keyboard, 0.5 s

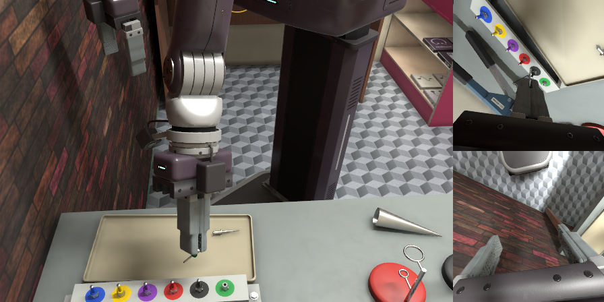R -192 346 677, 0 100 0, 64 0 -77, 94. L -44 438 328, -2 86 -51, 74 35 57, 4. Camera 542, 0 65 76, 100 0 0

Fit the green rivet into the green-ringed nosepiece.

L> d30 f11 s13 k8 e4 l26
